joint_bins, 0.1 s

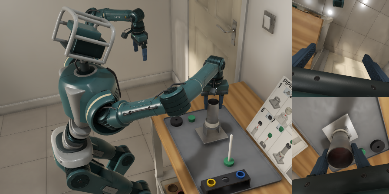R joints 130 46 -125 89 -63 87 148, 490 -287 954, -1 -1 -100, -91 41 1, 50. L joints 135 51 -105 113 -57 98 -119, 362 206 1024, 0 0 -100, 0 100 0, 110. Torso joints 258. Base. Camera -156 -1205 1805, 28 77 -58, 91 -40 -8

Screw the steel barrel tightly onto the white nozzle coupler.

128 128 128 128 128 128 128 101 128 128 128 128 128 128 128 255 128 128 128 128
